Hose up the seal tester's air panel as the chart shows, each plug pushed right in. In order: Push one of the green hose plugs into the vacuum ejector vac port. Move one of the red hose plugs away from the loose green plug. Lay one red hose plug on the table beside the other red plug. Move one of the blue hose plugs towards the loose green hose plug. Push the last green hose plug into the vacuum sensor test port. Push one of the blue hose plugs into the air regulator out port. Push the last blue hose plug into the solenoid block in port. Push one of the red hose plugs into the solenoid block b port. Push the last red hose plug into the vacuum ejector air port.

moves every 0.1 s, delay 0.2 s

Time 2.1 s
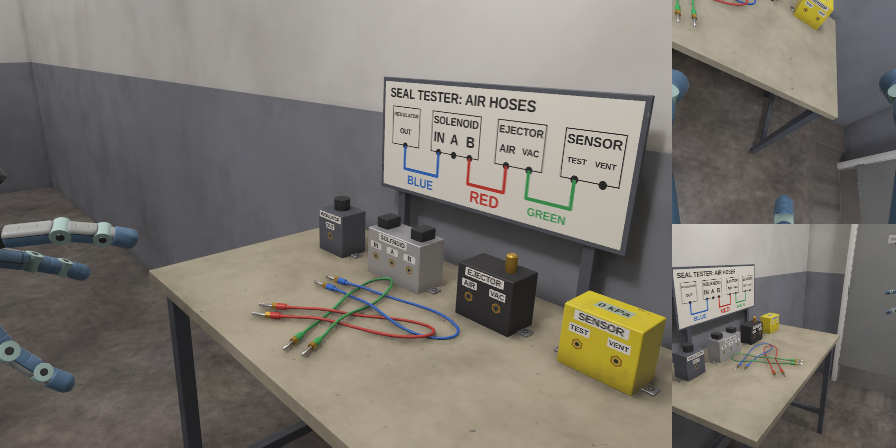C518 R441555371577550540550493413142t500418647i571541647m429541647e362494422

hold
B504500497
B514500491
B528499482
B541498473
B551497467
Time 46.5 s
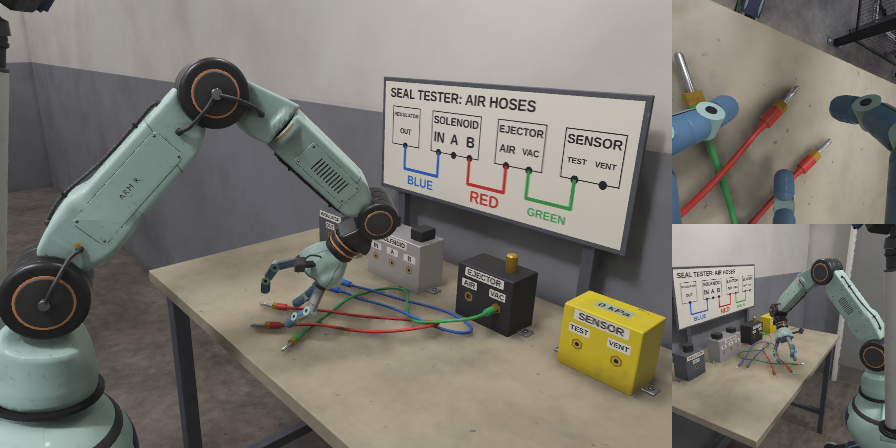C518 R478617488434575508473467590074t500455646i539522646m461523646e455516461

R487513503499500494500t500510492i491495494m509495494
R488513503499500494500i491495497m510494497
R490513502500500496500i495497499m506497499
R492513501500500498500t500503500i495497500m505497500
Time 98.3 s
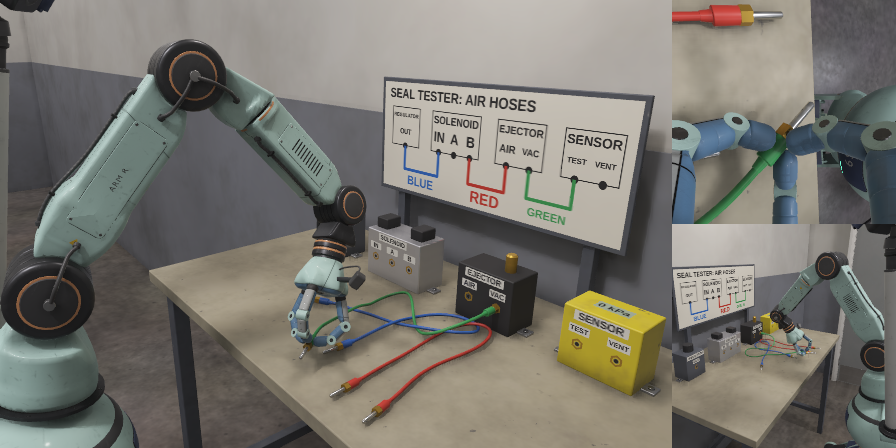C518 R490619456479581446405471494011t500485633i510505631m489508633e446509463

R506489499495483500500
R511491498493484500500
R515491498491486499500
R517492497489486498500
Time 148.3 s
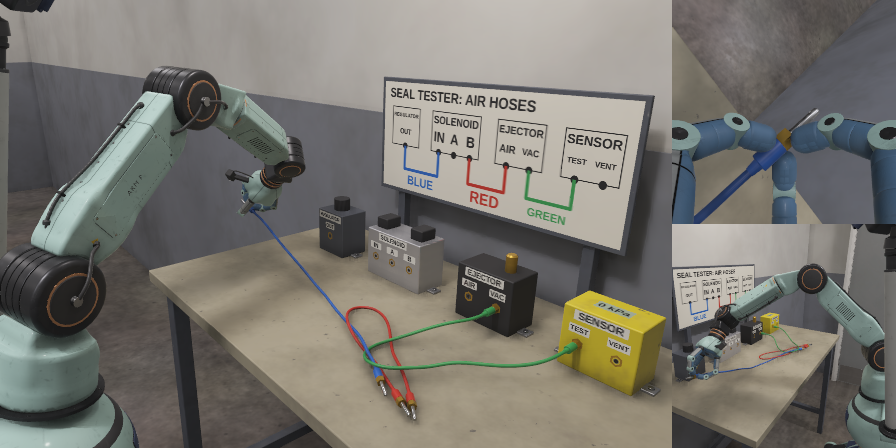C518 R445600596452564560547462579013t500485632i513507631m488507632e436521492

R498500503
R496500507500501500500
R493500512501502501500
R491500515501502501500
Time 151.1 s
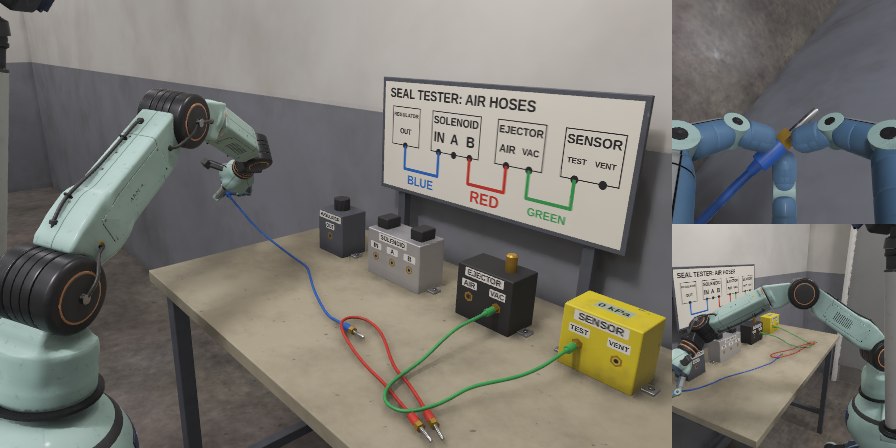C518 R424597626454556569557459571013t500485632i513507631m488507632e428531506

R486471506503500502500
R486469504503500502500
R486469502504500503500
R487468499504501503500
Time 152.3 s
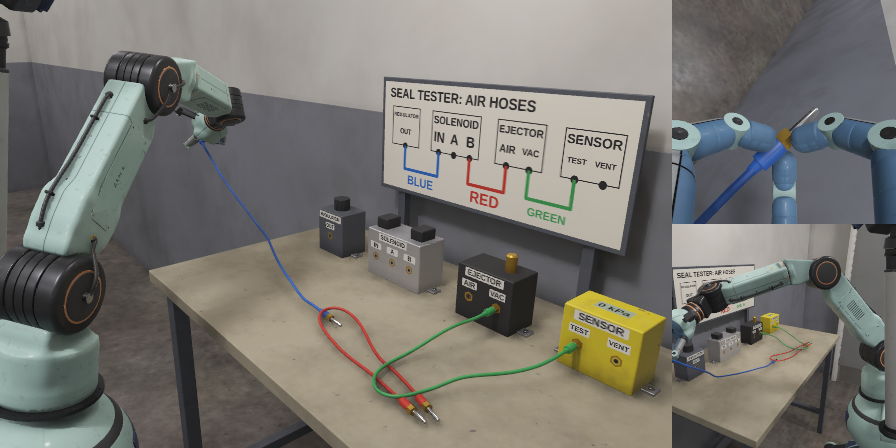C518 R409557624452540578563454563013t500485632i513507631m488507632e419514493

hold
hold
R500500500
hold
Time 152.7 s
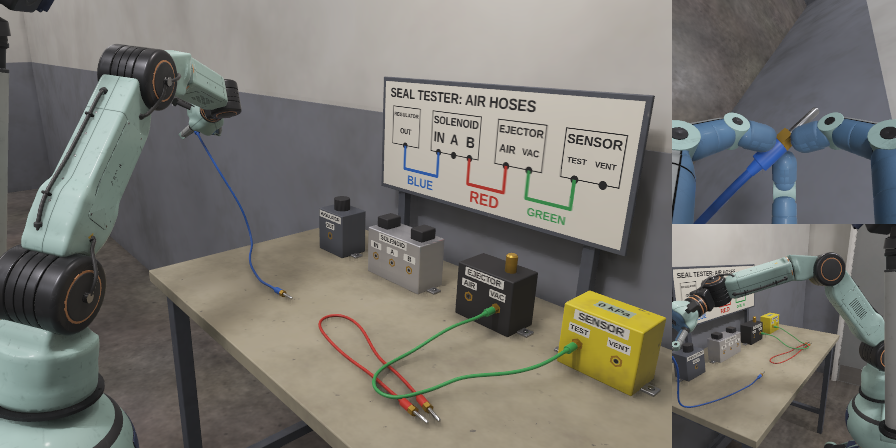C518 R407552623451537579564454562013t500485632i513507631m488507632e419512491

hold
R502499493501503500500
R504498484503506501500
R505496471505509502500
R507496461507512502500
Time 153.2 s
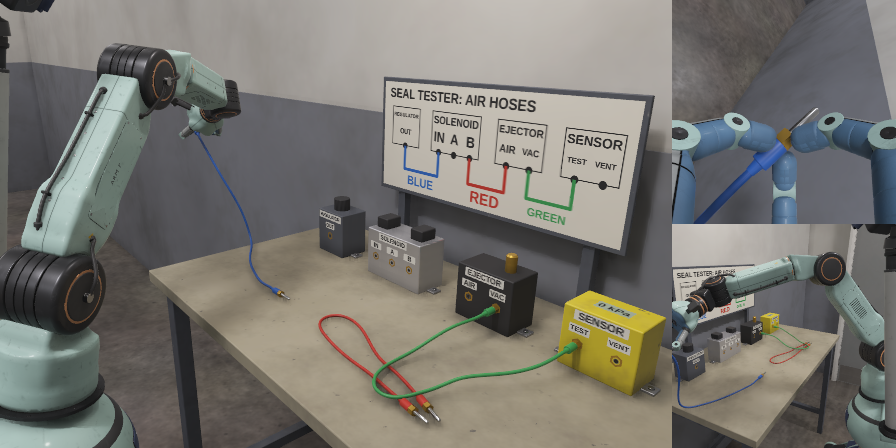C518 R407552622452537580565454560013t500485632i513507631m488507632e418511490

R509497455507515502500t500505497m505494495
R509498455507516502500i498498499m506493495
R509499460505516502500t500506496i497498498m507493494
R509500466503517501500i496498498
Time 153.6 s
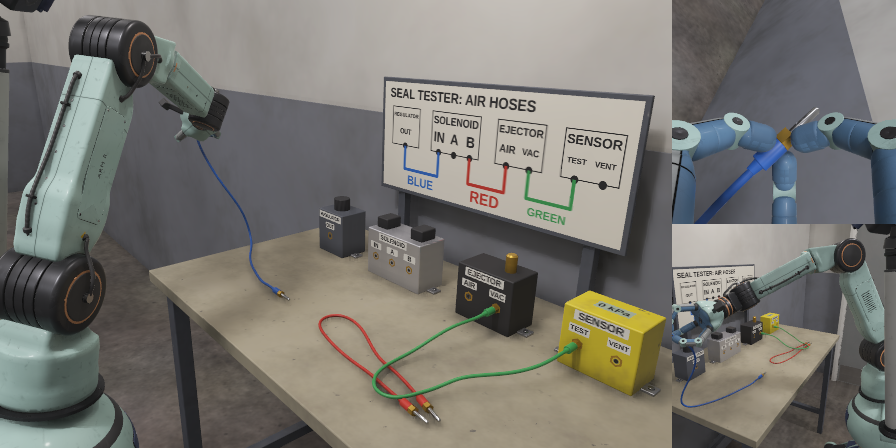C518 R411550607467527590576451543013t500485632i513507631m488507632e415500472

R508501472502518500500m507492493
R508503475501518500500
R509504476500518500500
R509504476500519500500
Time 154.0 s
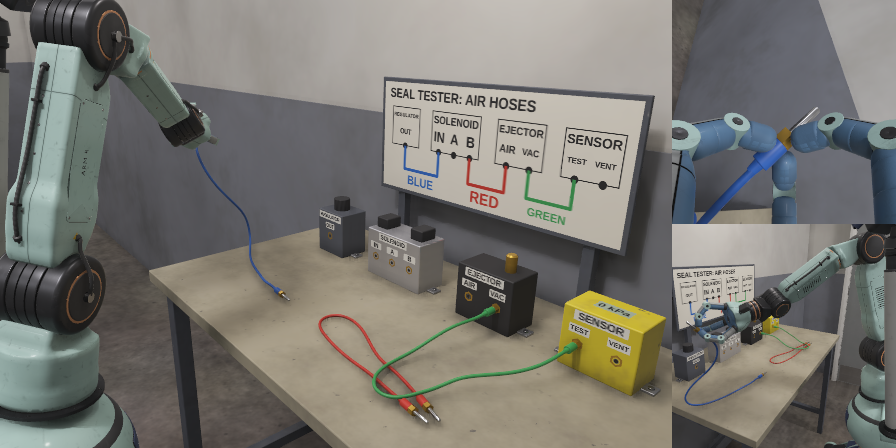C518 R415550593487521597584451522013t500485632i513507631m488507632e411494456

R509504477500519500500
R509504477499518500500
R510504477499519500500
R511504477500519500500
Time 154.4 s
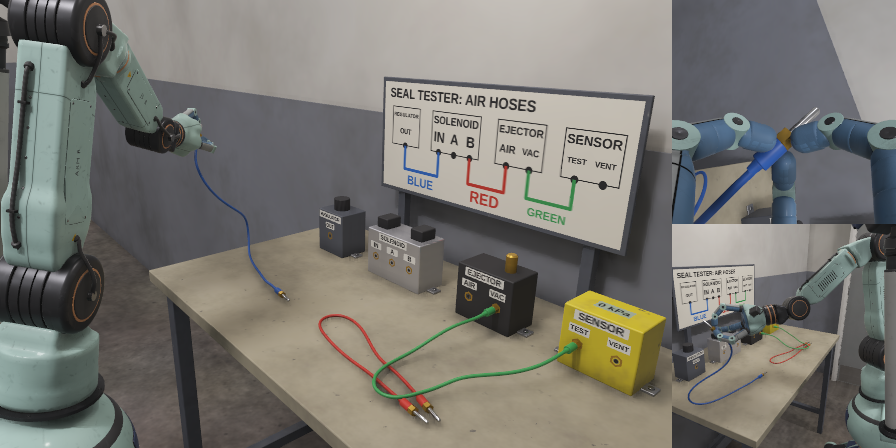C518 R420552582514520597587451498013t500485632i513507631m488507632e409492448

R513507479499518500500
R515510480497518502500
R519514481495518504500
R523518483494518504500
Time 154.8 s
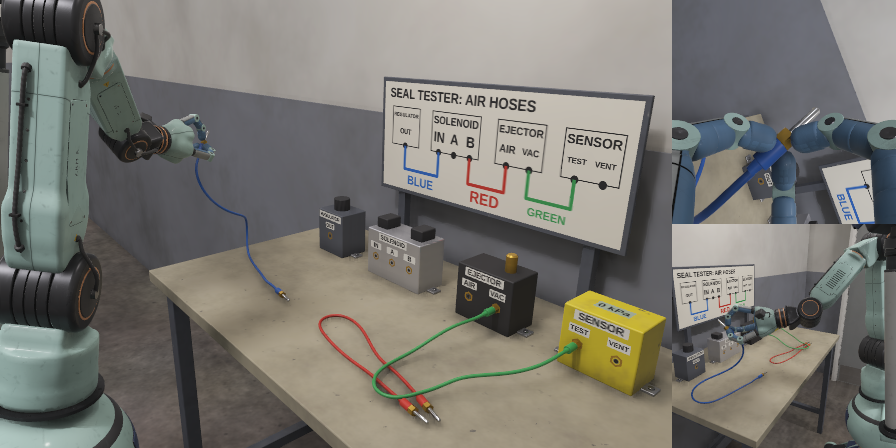C518 R426555570542522588583451473013t500485632i513507631m488507632e409491445

R524519484494517505500
R525519485494517506500
R525519486494516506500
R525522487494515505500
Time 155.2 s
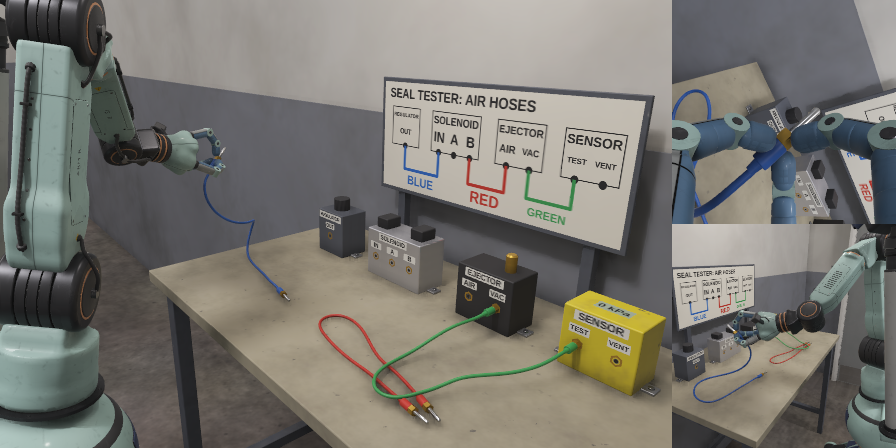C518 R436563561561532573577453456013t500485632i513507631m488507632e409492447

R526525493494511505500
R527529501494507506500
R529533507495503506500i497497498m508493493
R529536512495500506500
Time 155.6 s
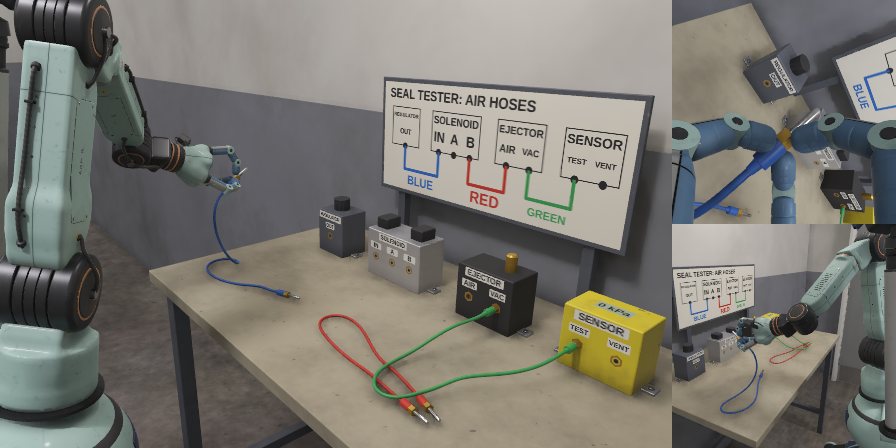C518 R447573555571544555570455445013t500485632i513507631m488507632e409493453

R530538513495499506500
R529537514496499506500
R529536516496499506500
R529536518495499507500
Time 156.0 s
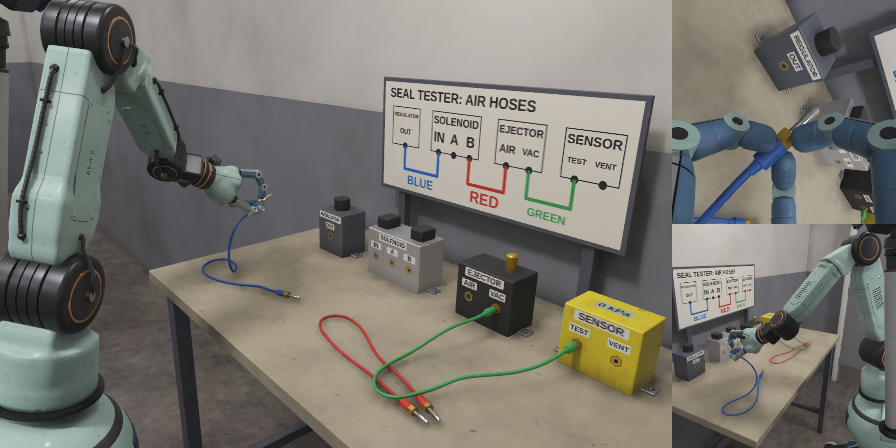C518 R460589560568554550573457447013t500485632i513507631m488507632e413496465

R529534521495499508500
R529532522495500508500
R527528521495500507500
R525524521496500505500
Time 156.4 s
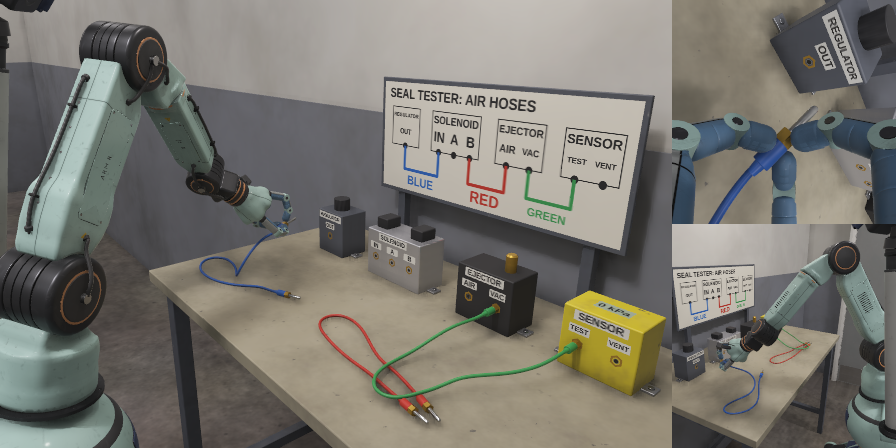C518 R473606568561565546578461451013t500485632i513507631m488507632e420504479

R520517518498500503500
R516512513
R511508509t500505498i498498499m506494495
R508505506t500504498i499499499m505494495
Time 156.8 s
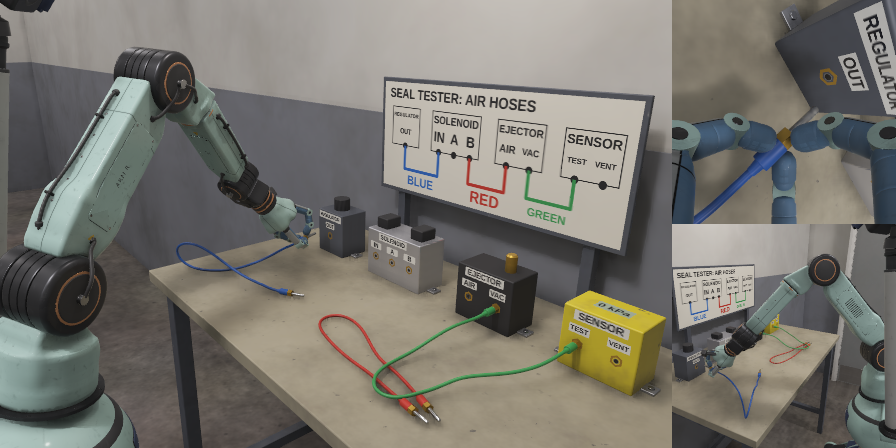C518 R484616576556572541581465453013t500485632i513507631m488507632e427514489

Rm505494496
Rt500505497
hold
hold
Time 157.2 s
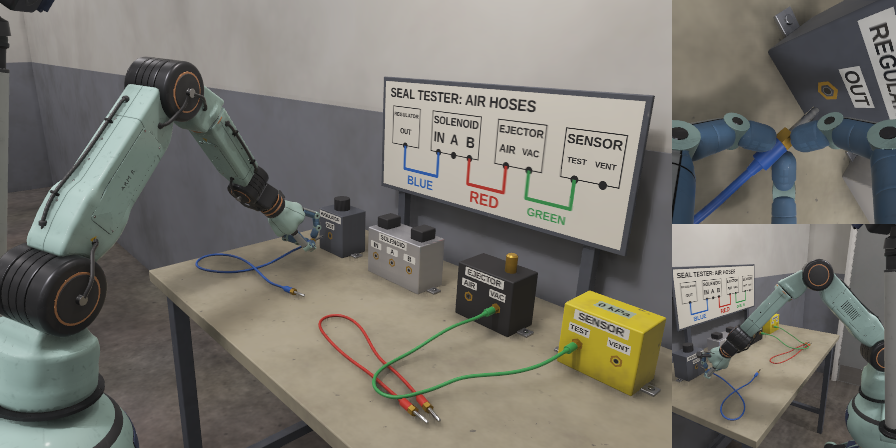C518 R487619579555572541581465453013t500485632i513507631m488507632e429517492

hold
hold
R503501503
R507503505
R508504506
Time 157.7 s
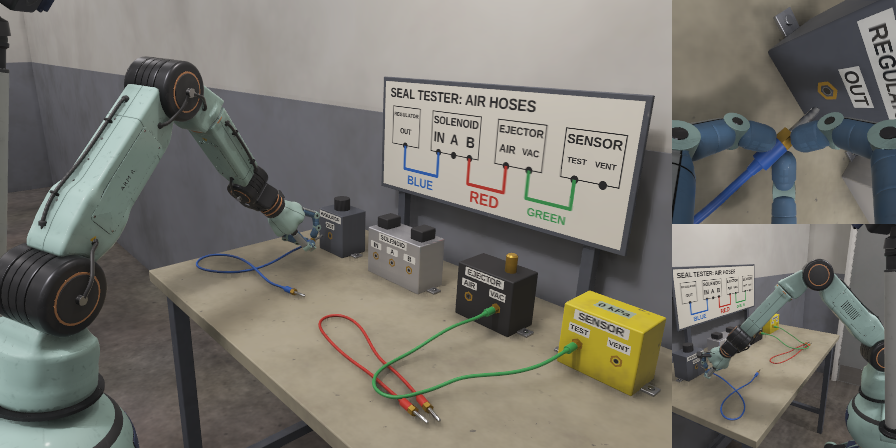C518 R487619579556572542581465453013t500485632i513507631m488507632e429517492

R508503506
R505502504
R503501503
R503500502
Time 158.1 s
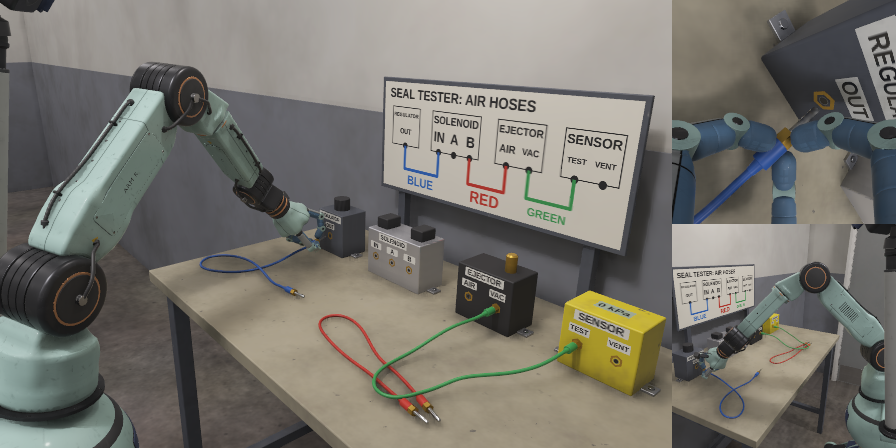C518 R490620581555572541581465453013t500485632i513507631m488507632e431519494

R504500502
R504500503
R503500503
R502500502
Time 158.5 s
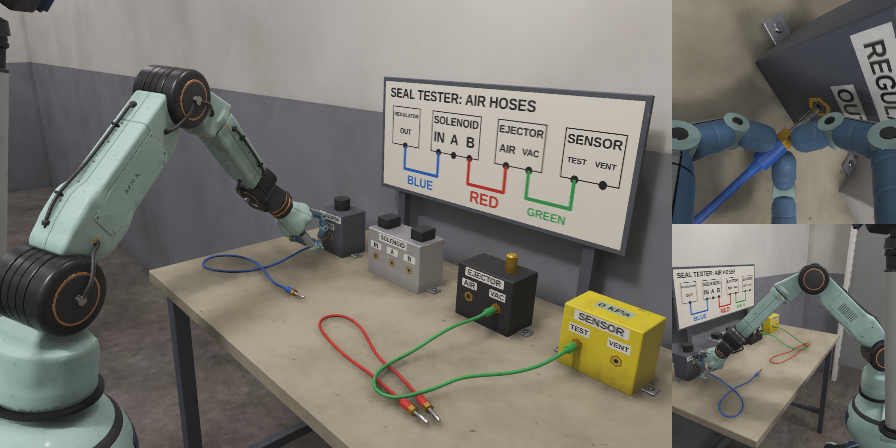C518 R492621583556572542581465453013t500485632i513507631m488507632e431521495

R502500501
R502498501
R502496501
R503494501502500497500
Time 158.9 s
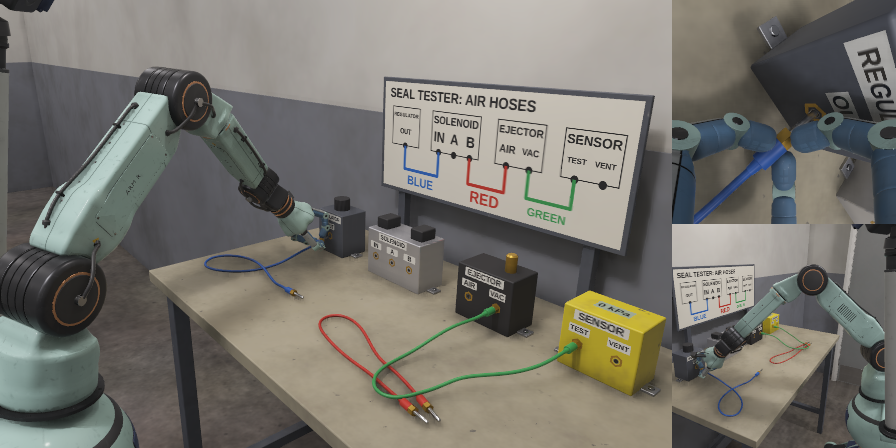C518 R493620583556572542581465453013t500485632i513507631m488507632e432521495

R503494502505500494500
R503496503507500491500i498499499m506494494
R503499503508500490500i496499498m506495495
R504500503508500490500m507494494
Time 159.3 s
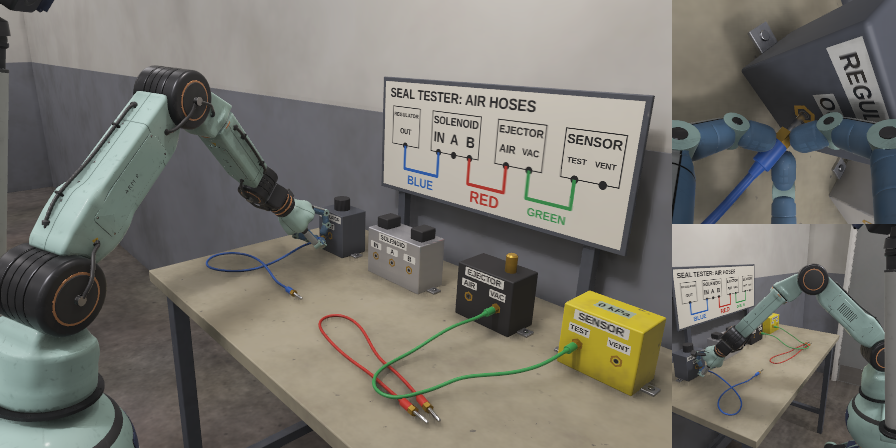C518 R493618584558568544579463452013t500485632i513506631m488507632e431521495

R504499503507500491500t500506496i496499497
R503499503505499494500i497499498m508493494
hold
Rm507494495
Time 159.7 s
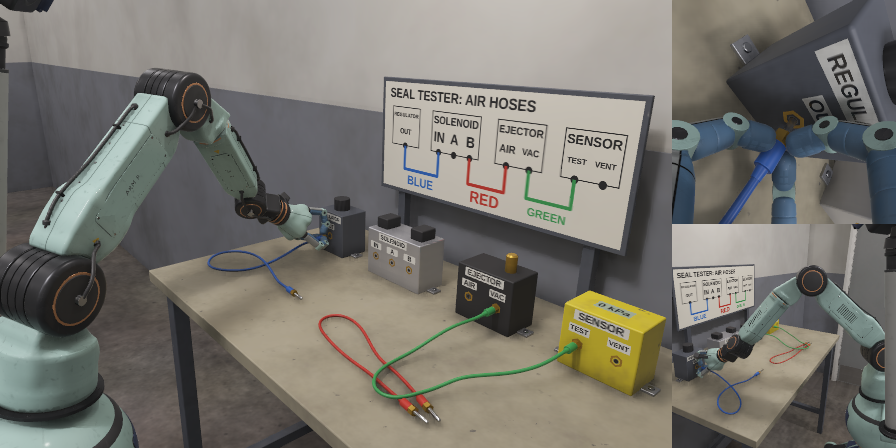C518 R495618585567554551574458447010t500485632i509505629m488507632e431522496

hold
Rt500505497m505495496
Rt500502499m502498499
Rt500499500i501501500m499500500
Rt500496500i503502500m497502500
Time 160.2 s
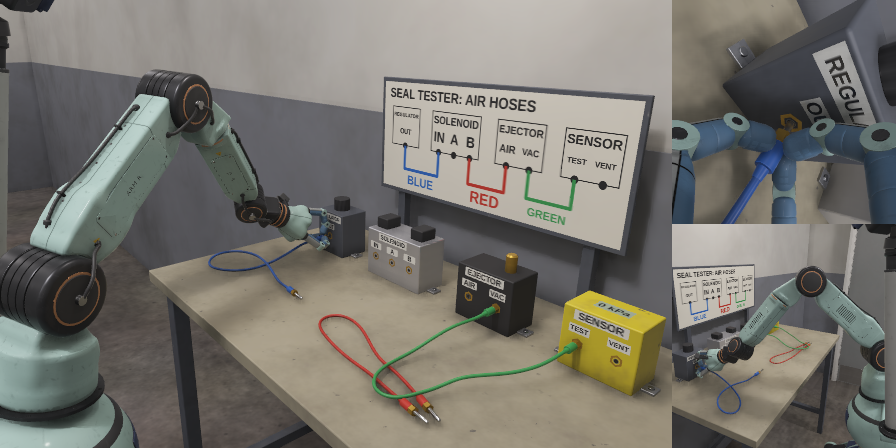C518 R495618585568552552574458447009t500485632i507504627m488507632e431522497

hold
hold
Ri504502502m498501500
Ri505503503
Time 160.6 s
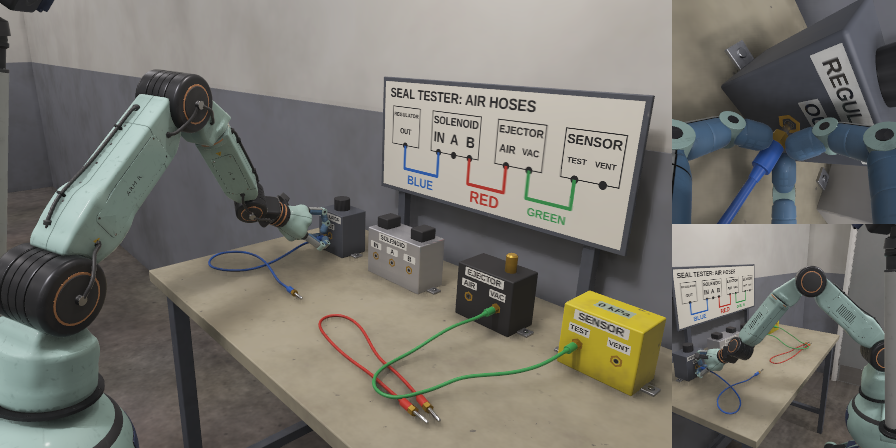C518 R495617585568552552573458447013t500482632i508505627m486508632e431522497

R499501500t500500501i505503504
R496501498i504502504m499500501
R493501495
R491501493499500501500i502501501
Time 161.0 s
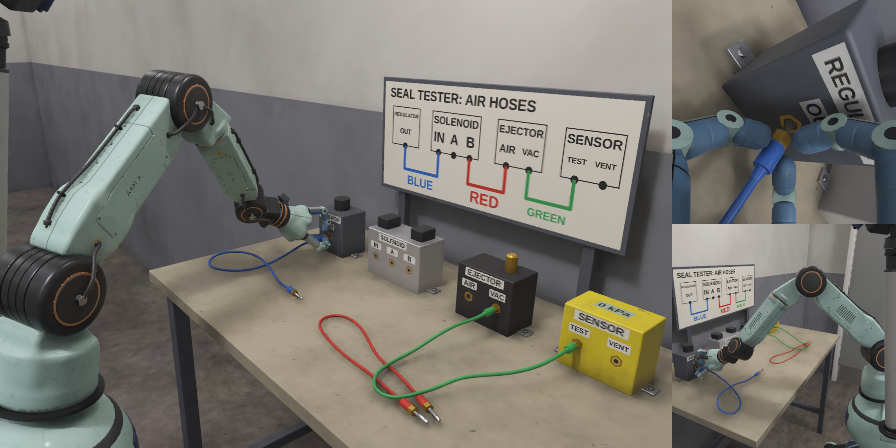C518 R495618585568552552573458447020t500481632i514508630m484509632e431523497

R489502493
R490502494499500501500
R493501494
hold
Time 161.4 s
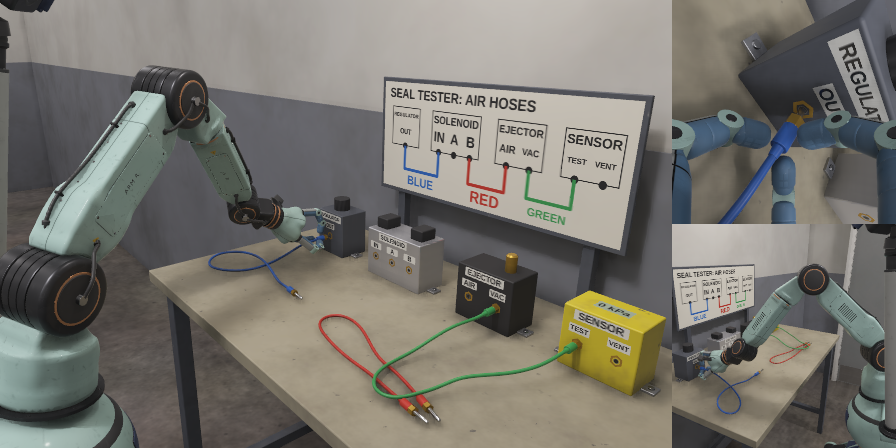C518 R491618582567553552574458448023t500481633i516510632m483509633e430521496

R499501499
Rt500505500i496497501m505498500
hold
Rt500505500i496497500m505498500
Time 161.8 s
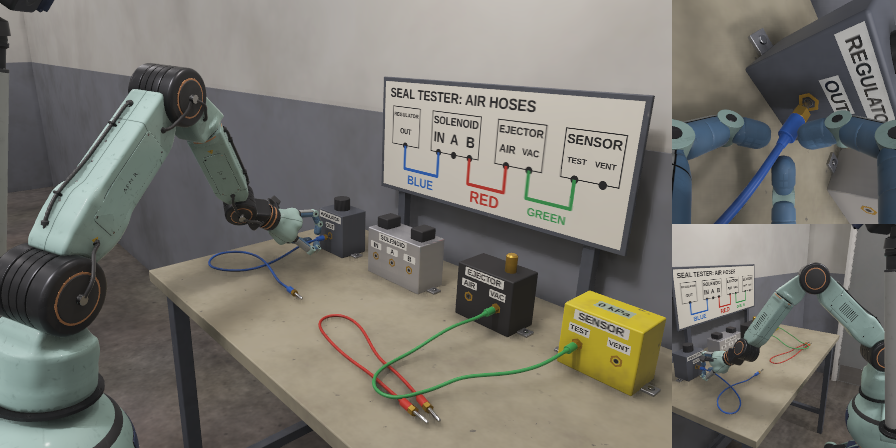C518 R489619581567554551574458448022t500481633i517510632m483509633e429520495

Rt500504500i495497500m505497500
Rt500504500i495497500m505497500
Rt500505500i495497500m505497500
R500500500t500505499i500500499m505497499
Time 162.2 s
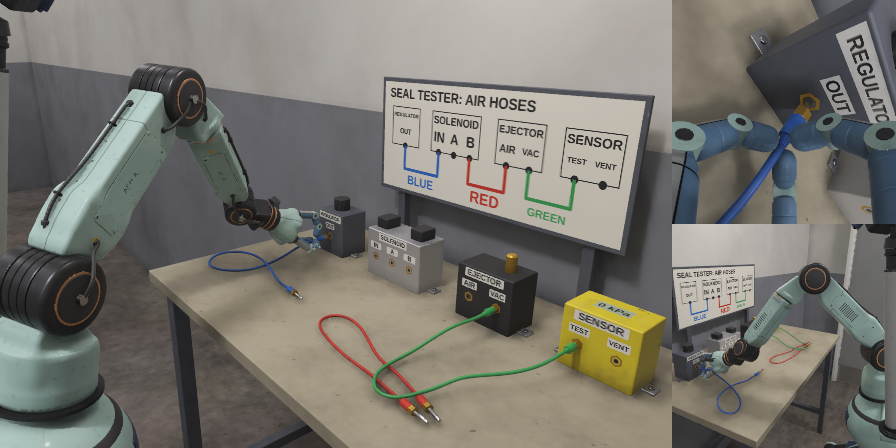C518 R489619581567554551574458448011t500487633i512507633m488507633e429520495

Rt500506499m506497499
R501501501t500503498i495498497m504498497
R504500503t500504497i492496496m506496495
R507500505t500504496m507495494
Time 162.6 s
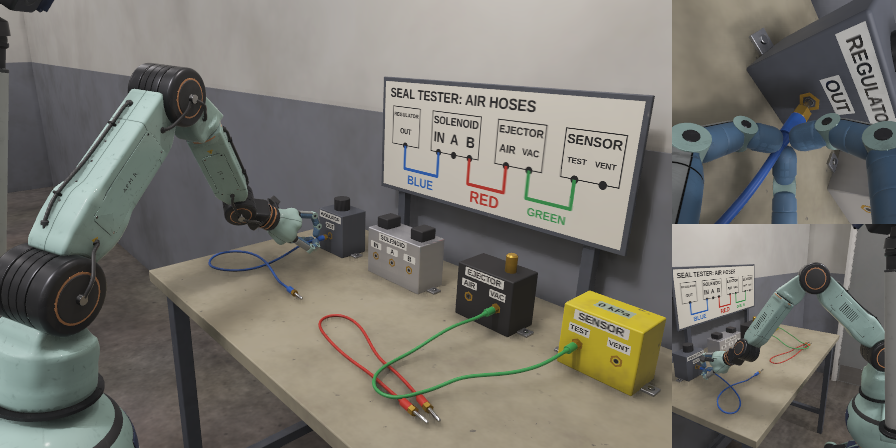C518 R489619581567554551574458448006t500490634i511506633m491506635e429520495

R509500507
R511500508m507496496
R513501509
R513502509
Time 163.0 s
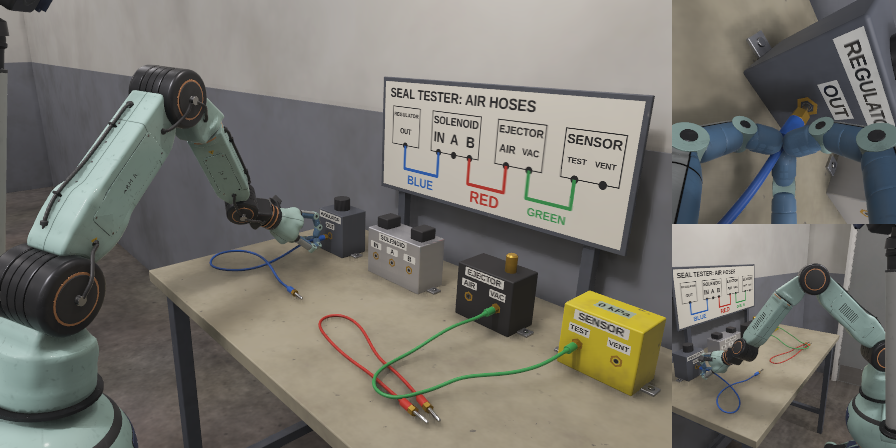C518 R490618582567554551574458448003t500490632i507504630m491505633e430520496

R510501507
hold
hold
R502501501
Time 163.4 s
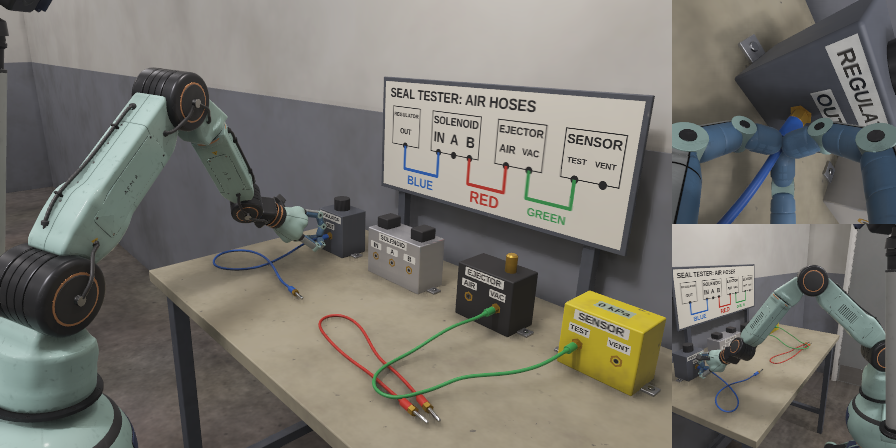C518 R493618584567554551574458448003t500490632i506504630m490505632e431522496

R499501499
R498502499
R498501498
hold
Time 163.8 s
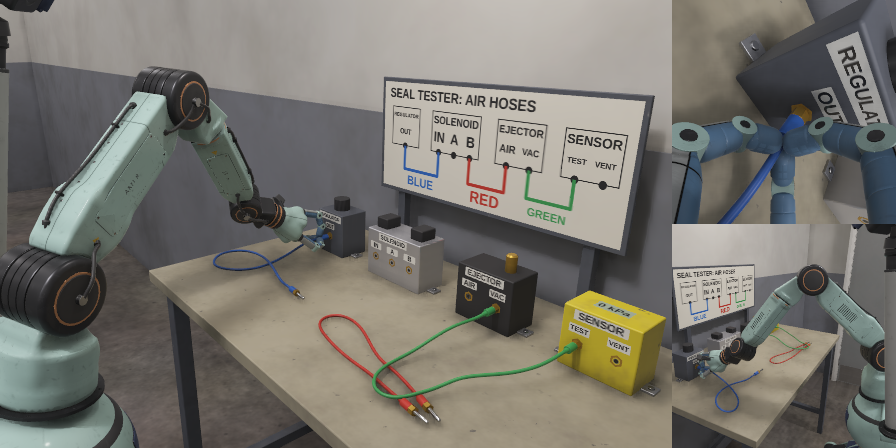C518 R492618583567554551574458448004t500490633i507504631m490505633e430521496

hold
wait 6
Rt500503497i498499498m506498496
Rt500497499i503502500m500501498
Rt500490501i510506501m493505499
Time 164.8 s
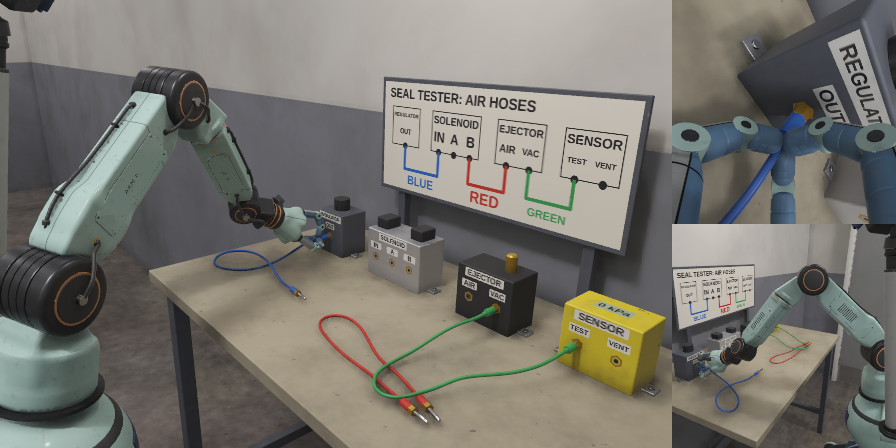C518 R492618583567554551574458448003t500490633i507504632m490505633e430521496

Rt500488500i511507501m491506499
Rm491505500
Rt500496499m495503500
hold
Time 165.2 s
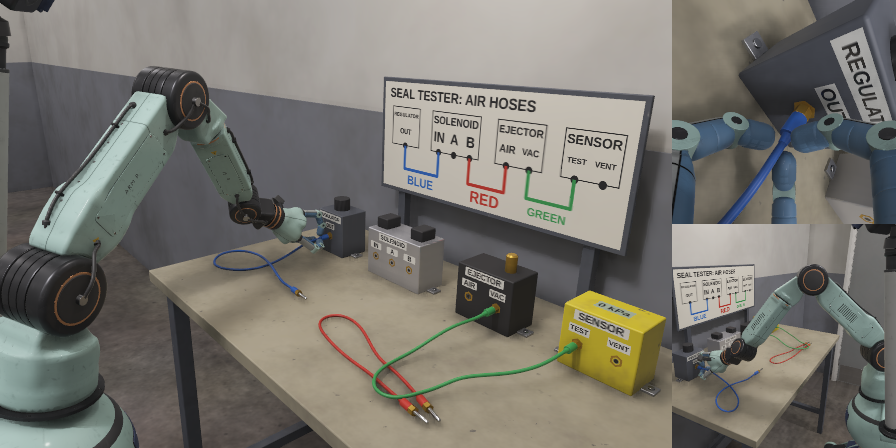C518 R492619583567554551574458448018t500482634i514508632m486508632e430521496

hold
hold
hold
hold
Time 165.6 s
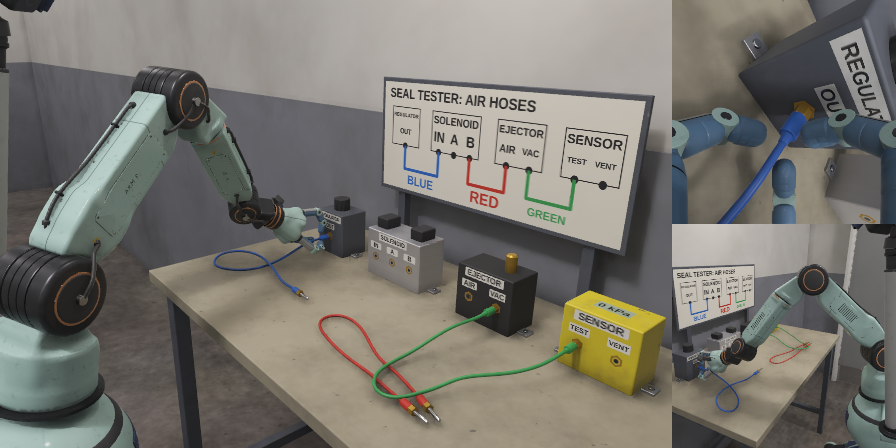C518 R492618583567554551574458448028t500478633i518511632m481511632e430521496

R497498498
R493496495i501500500
R488493490
R485490487499502500500t500496500i505502500m496502500
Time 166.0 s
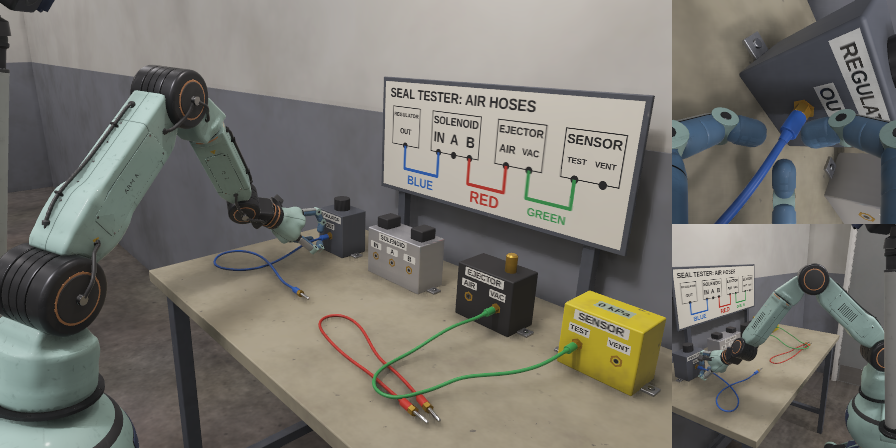C518 R491618582567554551574458448028t500478633i519511632m481511632e430520495

R485487486499505501500
R487487485499509501500t500495500i505503500m495503500
R492487485499514501500t500491503i508505503m492505503
R495486485499517501500t500496500i504503500m496502500
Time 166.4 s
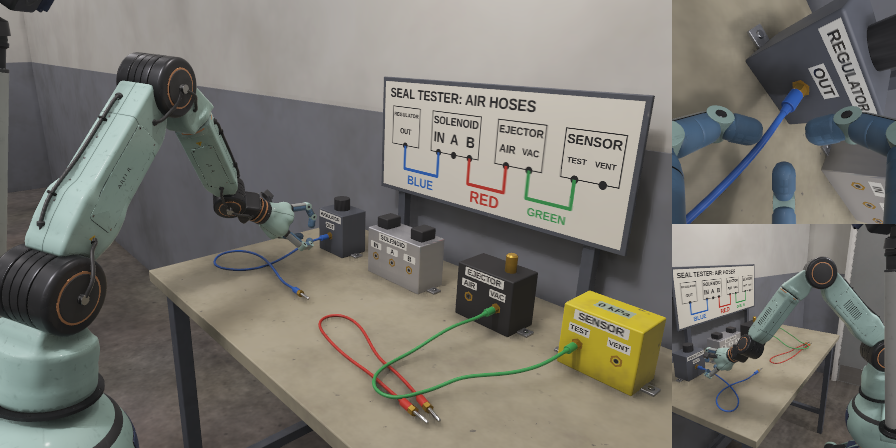C518 R485613576569554548572458444036t500474633i523513632m478513632e426515492

R496486485499518502500t500494505i509505510m491505510
R496487484499519502500t500495505i506504507m494504507
R496490483499520501500t500486512i510506511m490506511
R496493482499520501500i507504506m493504506
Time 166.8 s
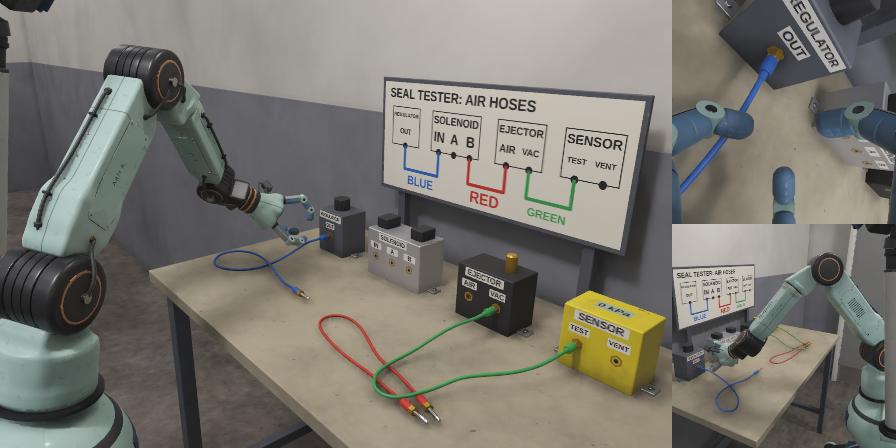C518 R482607569577557529557459429054t500467636i531518638m469518638e422512490

R496496482499519500500
R496499481500519500500i502501502
R496500480500520500500
R496500480499520500500
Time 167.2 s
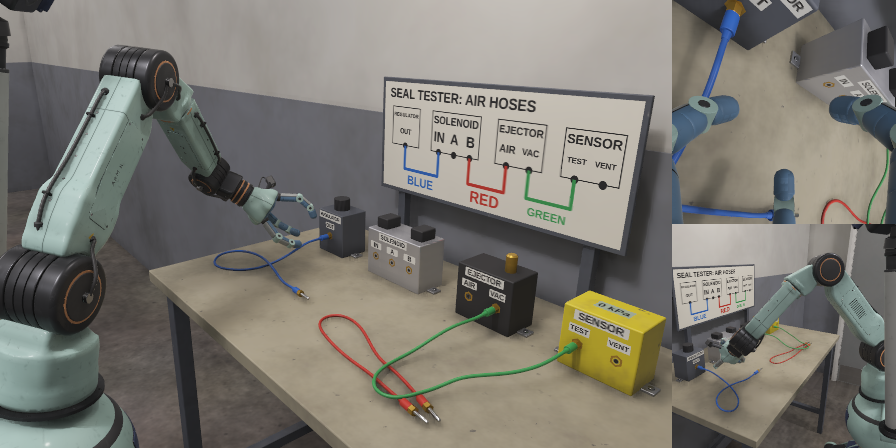C518 R481605561581558508538459417074t500455646i539523646m461523646e419512491

R497500481500519500500
R497500480500519500500
R497501480500519500500
R497502481500519501500
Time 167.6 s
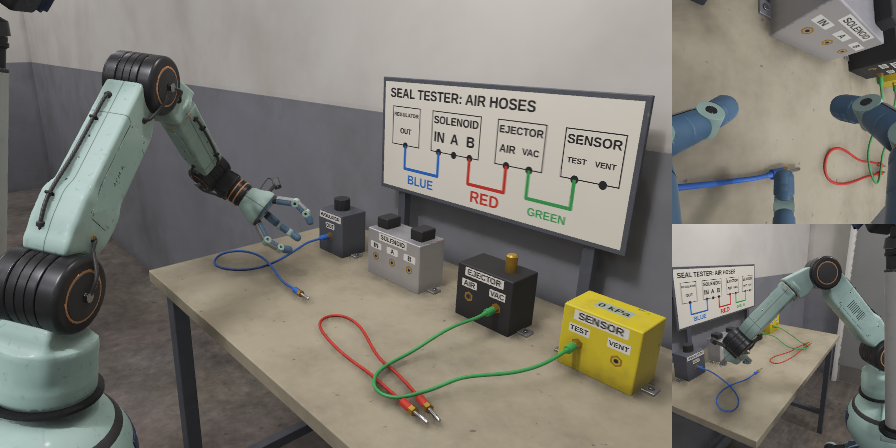C518 R479605552580558485512460409076t500454647i540523647m461523646e419515494

R498504482501518503500
R498506482503517504500
R498507483504517505500
R498508484504517507500
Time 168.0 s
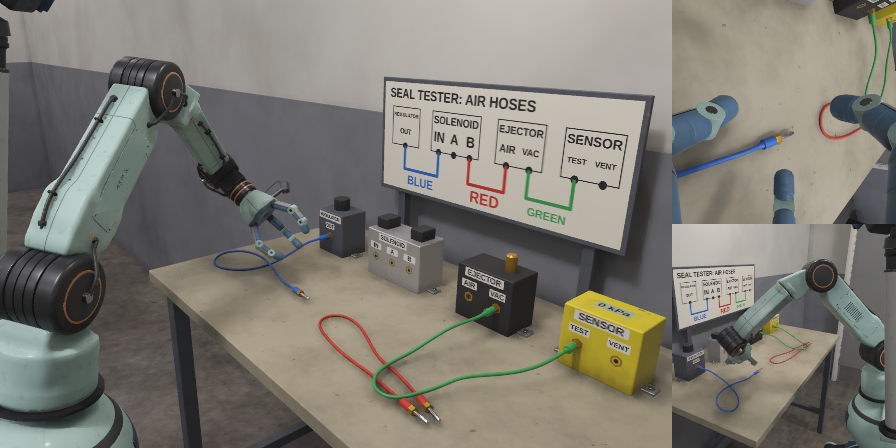C518 R478606542569561462485461409076t500454647i540523647m461523646e420517496

R499509486505517507500
R499511487505517506500
R499513491504516505500
R500514495503515504500
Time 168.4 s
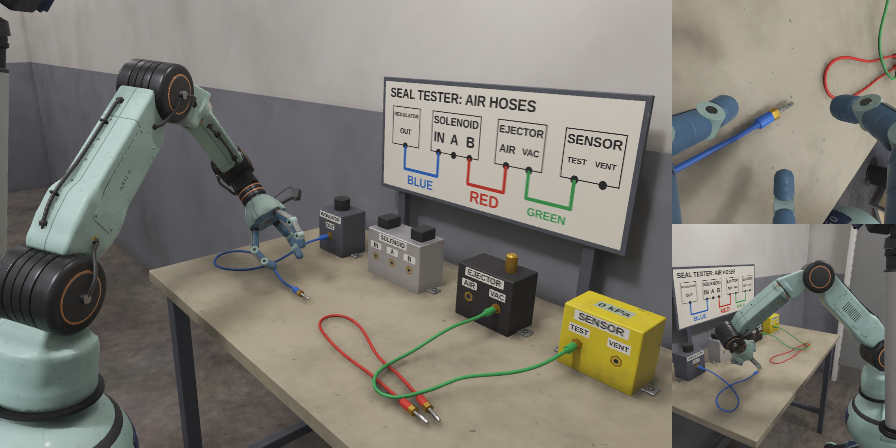C518 R476610534552570451465465413076t500454647i540523647m461523646e424518496

R501513498502512502500
R501509499501508501500
hold
R500501500500501500500
